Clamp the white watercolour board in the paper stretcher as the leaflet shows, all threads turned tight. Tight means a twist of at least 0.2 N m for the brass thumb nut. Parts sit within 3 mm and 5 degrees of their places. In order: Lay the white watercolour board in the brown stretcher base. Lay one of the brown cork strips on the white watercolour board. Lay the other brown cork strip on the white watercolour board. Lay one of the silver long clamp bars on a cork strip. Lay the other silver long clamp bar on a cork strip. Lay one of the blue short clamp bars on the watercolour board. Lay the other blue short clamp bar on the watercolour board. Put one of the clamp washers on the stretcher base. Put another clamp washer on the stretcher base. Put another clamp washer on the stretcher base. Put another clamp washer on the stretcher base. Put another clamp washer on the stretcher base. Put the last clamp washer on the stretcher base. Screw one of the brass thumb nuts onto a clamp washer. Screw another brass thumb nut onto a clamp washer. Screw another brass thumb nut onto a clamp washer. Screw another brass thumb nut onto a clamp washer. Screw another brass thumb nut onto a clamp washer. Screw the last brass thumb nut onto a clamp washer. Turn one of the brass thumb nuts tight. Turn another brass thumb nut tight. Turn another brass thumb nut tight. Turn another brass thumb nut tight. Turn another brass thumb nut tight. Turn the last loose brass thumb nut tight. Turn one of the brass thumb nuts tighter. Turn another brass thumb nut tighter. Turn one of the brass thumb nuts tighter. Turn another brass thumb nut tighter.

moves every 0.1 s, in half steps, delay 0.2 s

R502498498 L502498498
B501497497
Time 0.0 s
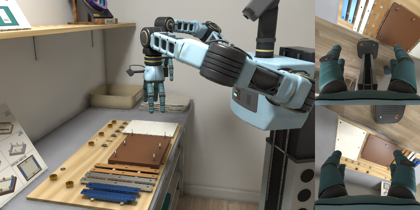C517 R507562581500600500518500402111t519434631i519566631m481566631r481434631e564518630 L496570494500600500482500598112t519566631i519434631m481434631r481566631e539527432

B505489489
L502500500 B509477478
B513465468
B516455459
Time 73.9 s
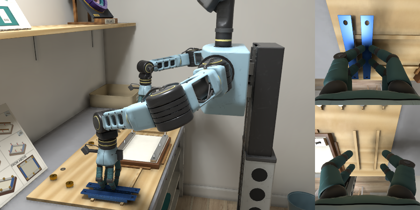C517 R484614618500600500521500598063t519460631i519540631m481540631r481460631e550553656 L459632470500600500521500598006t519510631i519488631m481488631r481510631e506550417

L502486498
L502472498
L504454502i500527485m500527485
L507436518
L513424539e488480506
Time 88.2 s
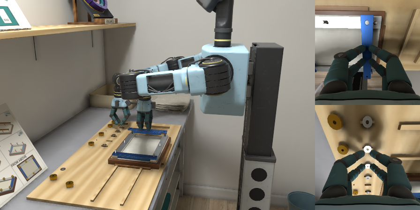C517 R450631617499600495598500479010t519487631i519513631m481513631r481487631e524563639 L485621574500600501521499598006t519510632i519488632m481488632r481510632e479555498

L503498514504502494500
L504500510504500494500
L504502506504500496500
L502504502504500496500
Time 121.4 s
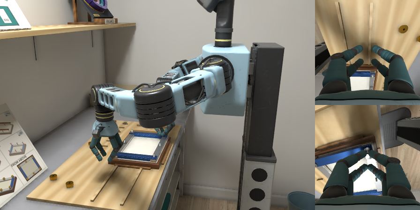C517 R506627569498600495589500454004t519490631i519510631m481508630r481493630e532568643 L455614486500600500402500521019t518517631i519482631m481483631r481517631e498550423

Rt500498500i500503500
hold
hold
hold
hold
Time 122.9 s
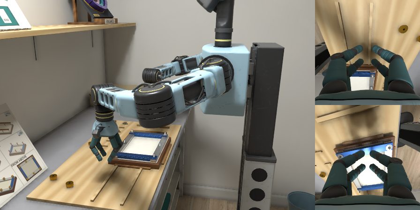C517 R488617578499600495592499461010t519486630i519513630m481513630r481487630e532562645 L455614486500600500402500521019t518517631i519482631m481483631r481517631e498550423

R365500579502482502500t500500501i500502501m500502501r500498501
R371502575502484502500
R379508569500484502500
R406526556502488504500
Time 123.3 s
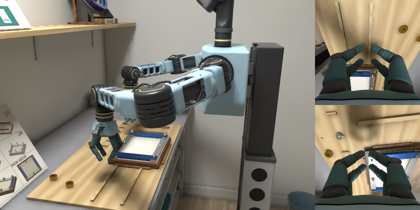C517 R464617592500600495596499472008t519487631i519512630m481511631r481489631e527561642 L455614486500600500402500521019t518517631i519482631m481483631r481517631e498550423

R434544539502492504500
R465560521502496504500
R486564509
R498550504
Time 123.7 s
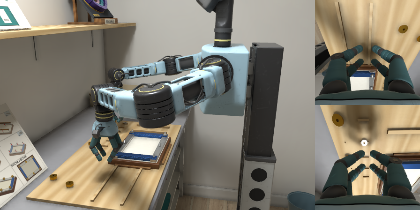C517 R448622601500600494598499478010t519487632i519513631m481513631r481487631e519561635 L455615486500600500402500521019t518517631i519482631m481483631r481517631e498550423

R502532500
hold
hold
hold
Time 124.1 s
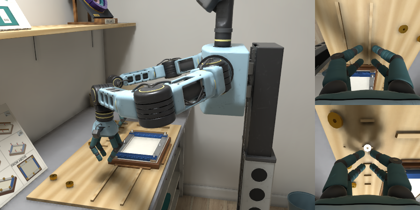C517 R447630602499600495598500479010t519487632i519513631m481513631r481487631e518564633 L455614486500600500402500521019t518517631i519482631m481483631r481517631e498550423

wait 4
R504508502
R504516502
R504522502
R504522500500498500500
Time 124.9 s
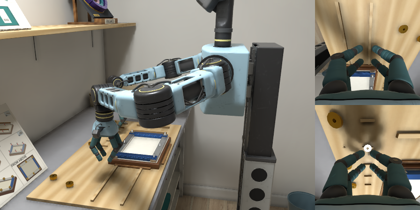C517 R447631602499600495598500479010t519487632i519513631m481513631r481487631e518564633 L455614486500600500402500521019t518517631i519482631m481483631r481517631e498550423

R502518500
R502512500t500506500i500495500m500495500r500505500
R502506500
Rt500506500i500495500m500495500r500505500
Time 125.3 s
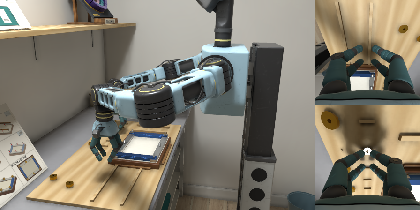C517 R447635602499600495598500479010t519487632i519513631m481513631r481487631e518566632 L455614486500600500402500521019t518517631i519482631m481483631r481517631e498550423

R504504500t500505499m500495500r500505500
Rt500503499i500497499m500497499r500503499
Rt500506497i500492496m500493497r500507497
Rt500509495i500487494m500489494r500511494
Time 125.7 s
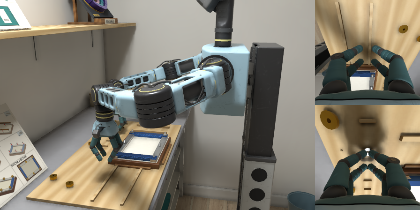C517 R447635602499600495598500480002t519492632i519510632m481507631r481493631e518566632 L455614486500600500402500521019t518517631i519482631m481483631r481517631e498550423

Rt500510495i500486493m500489494r500511494
L502498502
hold
R502502500i500486494
R504494500
R504484500
R502466500
R504448498500500500500
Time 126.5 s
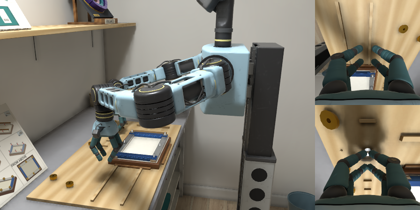C517 R447635602499600495598500480002t519492631i519510631m481506630r481494630e518566632 L455614486500600500402500521019t518517631i519482631m481483631r481517631e498550423

R514424489500496500500e499466516
R531408473500490500500
R558424442500474500500
R583454415500458498500
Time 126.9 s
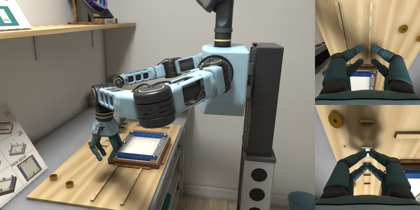C517 R448628601499600495598500480002t519492631i519511631m481506630r481494630e519563634 L455614486500600500402500521019t518517631i519482631m481483631r481517631e498550423

R602482396500448498500
R610494390500444498500
R612500388498444498500
R612500388498444498500
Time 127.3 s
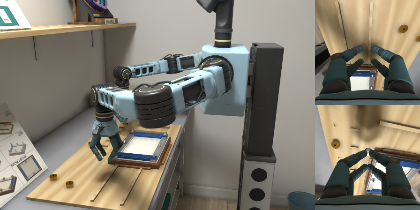C517 R460617589499600495600501501002t519492631i519511631m481506630r481494630e521559638 L455614486500600500402500521019t518517631i519482631m481483631r481517631e498550423

R612500388498446498500
R613500386500446498500
R611500386500446498500
R610500388500446498500
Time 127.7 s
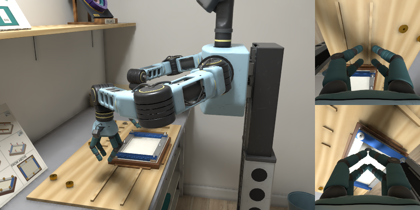C517 R479617569501600496594501533002t519492631i519511631m481506630r481494630e520561636 L455614486500600500402500521019t518517631i519482631m481483631r481517631e498550423

R606500394498448498500
R598504404498452498500
R575520427498464498500
R548534454498476498500
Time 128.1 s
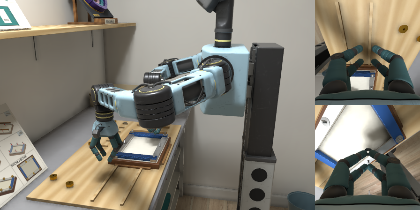C517 R497617550502600497579500561002t519492631i519511631m481506630r481494630e513564626 L455614486500600500402500521019t518517631i519482631m481483631r481517631e498550423

R525534479
R510524494
hold
hold
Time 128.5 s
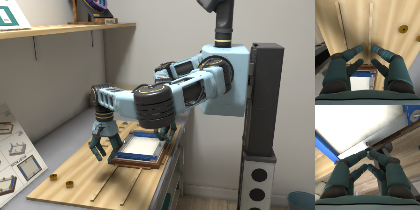C517 R507622540504600497567499574002t519492631i519511631m481506630r481494630e510568618 L455614486500600500402500521019t518517631i519482631m481483631r481517631e498550423

R502500500
hold
hold
hold
hold
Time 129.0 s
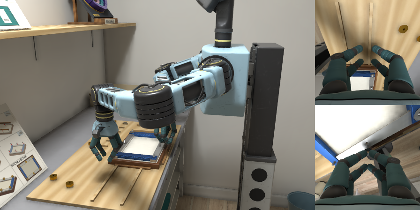C517 R508623540504600497567500574002t519492631i519511631m481506630r481494630e510569618 L455614486500600500402500521019t518517631i519482631m481483631r481517631e498550423

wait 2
R498498504
R494496508
R490498510
R490500512
R492502510
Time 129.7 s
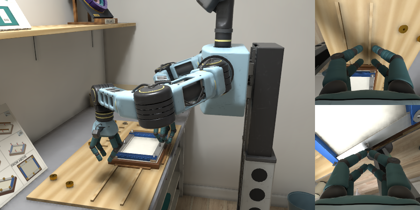C517 R507623540504600497567500574002t519492631i519511631m481506630r481494630e510568618 L455614486500600500402500521019t518517631i519482631m481483631r481517631e498550423

R494502508
R496504506
R498506504
R500510502
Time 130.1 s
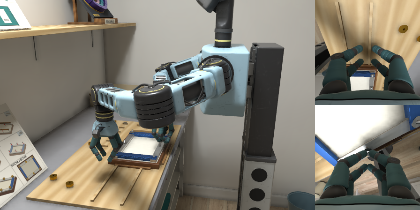C517 R505624542504600496567500574002t519492631i519511631m481506630r481494630e511568619 L455614486500600500402500521019t518517631i519482631m481483631r481517631e498550423

R502514502
R504518502
R504520502t500509496
R502516502t500505497i500490495m500495497r500505497
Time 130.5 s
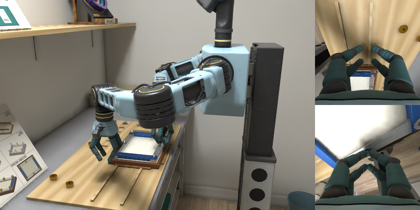C517 R504625542504600497567500574002t519492631i519511631m481506630r481494630e511569620 L455614486500600500402500521019t518517631i519482631m481483631r481517631e498550423

Rt500497499i500500498m500504499r500496499
R502504502t500491500i500506500m500511501r500489501
Rt500490500i500507500m500511501
Rt500493501i500507501
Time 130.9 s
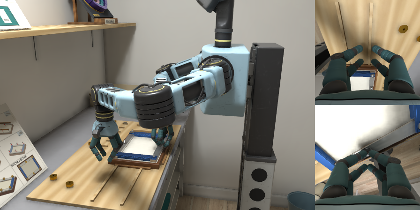C517 R505628542504600497567500574003t519491630i519511630m481508630r481492630e511570620 L455614486500600500402500521019t518517631i519482631m481483631r481517631e498550423

Ri500503500
hold
Rr500499500
hold
Rt500501500
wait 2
R502482500
R500464504t500504500i500496500m500496500r500504500
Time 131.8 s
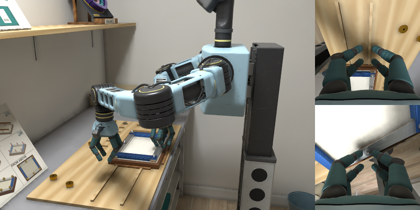C517 R505628542504600497567500574018t518483631i519517631m481518631r481483631e512570620 L455614486500600500402500521019t518517631i519482631m481483631r481517631e498550423

R489446524500508502500t500504499i500495499m500495499r500505499
R476440549500516500500t500503500i500497500m500496500r500503500
R457454584500528500500t500503499i500496499m500496499r500504499
R440476610500536500500t500499500i500501500m500501500r500499500
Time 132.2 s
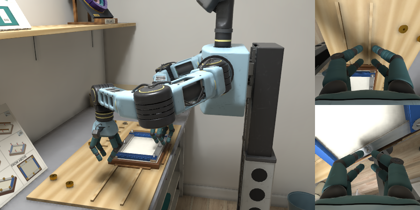C517 R504623543504600496568500574013t518486631i519515631m481515631r481485631e511568621 L455614486500600501402500521019t518517631i519482631m481483631r481517631e498550423

R429494627502542500500t500500501i500500501m500500501r500500501
R427498633502544500500t500499501r500499501
R427500633502546500500
R427500633502546500500
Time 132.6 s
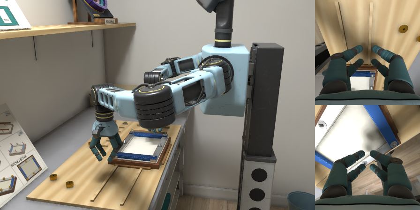C517 R494617560503600495581500559010t518487631i519513631m481513631r481487631e519563634 L455614486500600501402500521019t518517631i519482631m481483631r481517631e498550423

R427500633502546502500e546476542
R427498633502544502500
R427498633502544502500
R427500633502544500500
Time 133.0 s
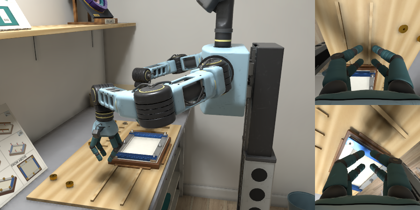C517 R481617583502600495594499534010t518486631i519513631m481513631r481486631e529559644 L455614486500600500402500521019t518517631i519482631m481483631r481517631e498550423

R425500633502544502500 L502500500
R427500631502544502500
R429504625502544502500
R436510614502542502500
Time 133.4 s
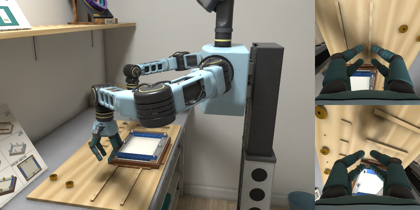C517 R467617607501600495600499508010t518486631i519513631m481513631r481486631e533557648 L455614486500600500402500521019t518517631i519482631m481483631r481517631e498550423

R451528588502532502500
R466546559502520502500
R483560531502510502500
R494560512
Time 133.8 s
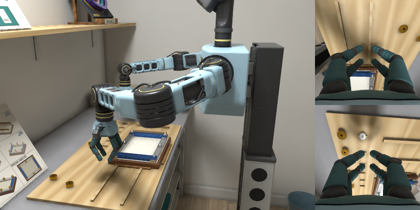C517 R456619627500600495599500483010t518486631i519513631m481513631r481486631e531557646 L455614486500600500402500521019t518517631i519482631m481483631r481517631e498550423

R500548502
R502528498
hold
hold
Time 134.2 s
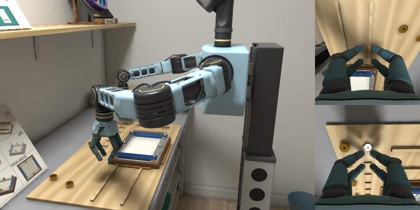C517 R453629632499600495598500479010t518486631i519513631m481513631r481486631e529560644 L455614486500600500402500521019t518517631i519482631m481483631r481517631e498550423

hold
R502500500
hold
hold
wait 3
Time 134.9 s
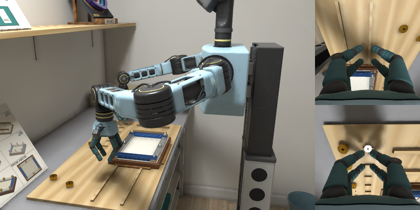C517 R453631631499600495598500479010t518486631i519513631m481513631r481486631e529561644 L455615486500600500402500521019t518517631i519482631m481483631r481517631e498550423

R502498498
R500498498
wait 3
R504506498500500498500 L488500500500498500500t500506500i500494500m500494500r500506500
R504514498 L472502499500494500500t500508500i500492500m500492500r500508500
R504522498 L444504498500486500500
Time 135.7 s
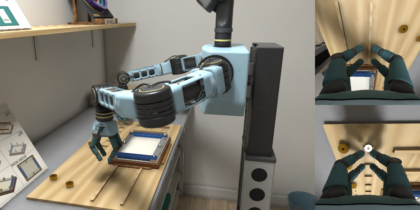C517 R453631631499600495598500479010t518486631i519513631m481513631r481486631e529561644 L455615486500600500402500521019t518517631i519482631m481483631r481517631e498550423

R502522500 L420506497500480500500
R502518500 L396508496500474502500
R502512500t500506500i500494500m500494500r500506500 L384512497500472502500
R502508500 L392522498500472502500
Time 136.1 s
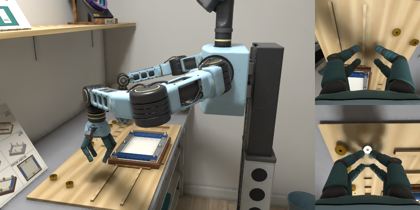C517 R453634631500600495598499479010t518486631i519513631m481513631r481486631e528562643 L446615486501600500401501514034t518525631i519475631m481475631r481525631e494551426

Rt500506500i500494500m500494500r500506500 L414534497498476502500
Rt500505500i500499500m500495500r500506500 L442548498
Rt500504498i500494498m500496498r500504498 L466558499
Rt500507496i500489495m500492495r500508495 L484562499500498502500
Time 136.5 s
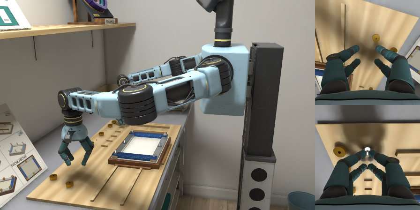C517 R453635631499600496598500479002t518491632i519510632m481508631r481492631e528563642 L427619485501600500400501498035t518525631i519475631m481475631r481525631e486554437

Rt500509495i500485493m500488493r500512493 L494558500
Ri500485493r500511494 L500542500
L502526500
hold
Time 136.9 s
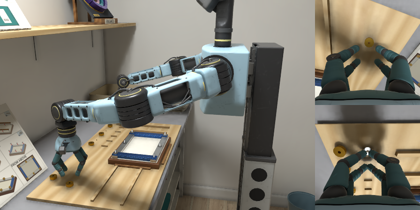C517 R453635631499600496598500479002t518491632i519509632m481506630r481494630e528563642 L423629485501600500400501495035t518525631i519474631m481475631r481525631e484558442

hold
R504494500
R504484500
R502466500
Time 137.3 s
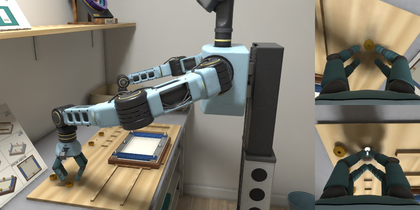C517 R453635631500600496598500479002t518491632i519509632m481506630r481494630e528563642 L423633485500600500400500495035t518525631i519474631m481475631r481525631e484559443

R502450496
R509426484498498500500
R517410469500492500500
R533422431500474500500
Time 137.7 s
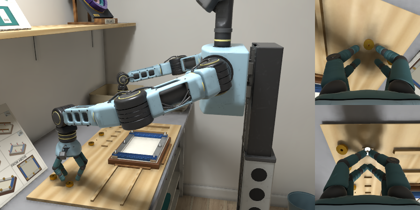C517 R453631631499600495598500479002t518491632i519509632m481506630r481494630e529561643 L423633485500600500400500495035t518525631i519474631m481475631r481525631e484559442

R546450396500458500500
R557480370498446498500
R561492360498444498500e490500494
R564500358498444498500 Le496492504
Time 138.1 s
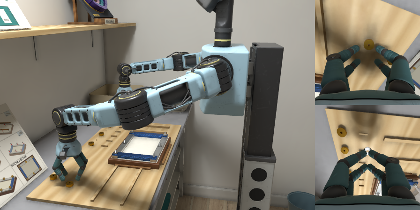C517 R458618621499600496600500491002t518491632i519509632m481506630r481494630e531557646 L423633485500600500400500495035t518525631i519474631m481475631r481525631e484559442

R564500358498444498500
R564500358498444498500
R564500358498444498500
R564500356500444500500
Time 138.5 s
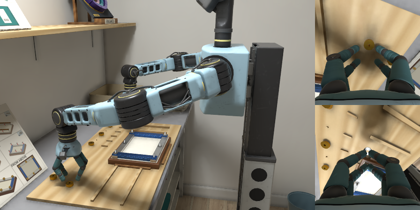C517 R468617597501600496597500525002t518491632i519509632m481506630r481494630e529557645 L423633485500600500400500495035t518525631i519474631m481475631r481525631e484558443

R564500358500446500500
R564500358498446500500
R563500360498446498500
R563500360498446498500
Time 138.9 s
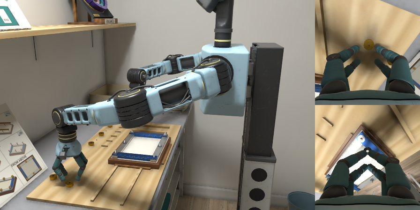C517 R479617572503600497583500555002t518491631i519509632m481506630r481494630e520560637 L423633485500600500400500495035t518525631i519474631m481475631r481525631e484558443

R563498360498446500500
R561498360498446500500
R561498362498446500500
R561500366498446500500
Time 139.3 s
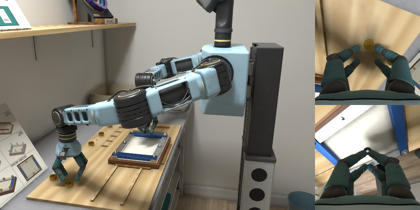C517 R489617547504600498561499579002t518491631i519509632m481506630r481494630e510563621 L423633485500600500400500495035t518525631i519474631m481475631r481525631e484558443

R557502376498450500500
R546514404498462500500
R531524435498474500500
R517526467
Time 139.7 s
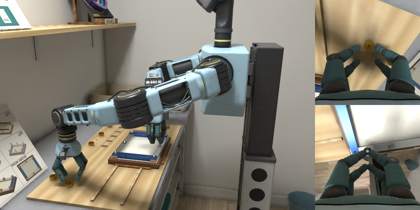C517 R500618524505600500532499595002t518491631i519509632m481506630r481494630e503564600 L423633485500600500400500495035t518525631i519474631m481475631r481525631e484558443

R506520488
hold
hold
hold
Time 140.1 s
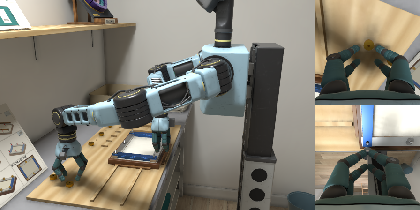C517 R503621515505600500521499598002t518491631i519509632m481506630r481494630e502565591 L423633485500600500400500495035t518525631i519474631m481475631r481525631e484558443

hold
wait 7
R504500504
hold
hold
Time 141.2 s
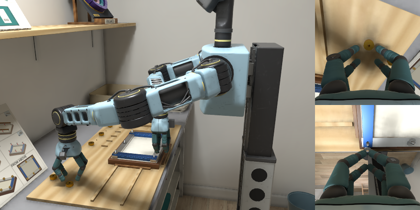C517 R503622515505600499521500598002t518491631i519509632m481506630r481494630e503565592 L423633485500600500400500495035t518525631i519474631m481475631r481525631e484558443

hold
hold
R496498502
R488498504
R486498503
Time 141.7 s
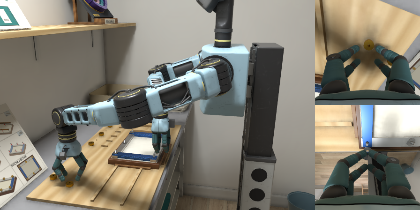C517 R503622515505600499521500598002t518491631i519509632m481506630r481494630e503566592 L423633485500600500400500495035t518525631i519474631m481475631r481525631e484558443

R490502504
R494504504
R498506504
R500508502
